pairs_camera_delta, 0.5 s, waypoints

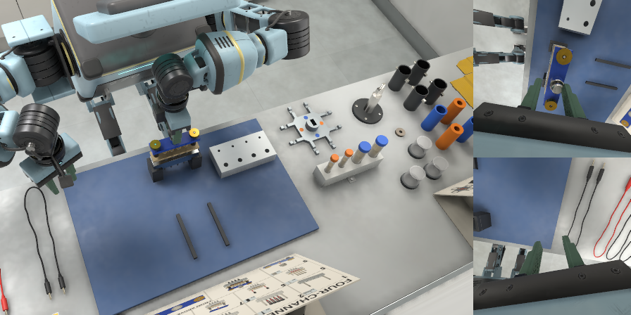R -394 56 959, -12 53 84, -64 61 -47, 38. L -158 -64 1056, -12 51 85, 40 81 -43, 38. Base. Camera 1066, 11 -52 -85

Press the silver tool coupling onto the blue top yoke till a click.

R: position x=+0 y=+1 z=+0 | L: position x=+6 y=+0 z=+2 rotation rx=+0.1 ry=+0.0 rz=+0.0 grip=+22 | base forward=+0 left=+0 turn_left=+0.0
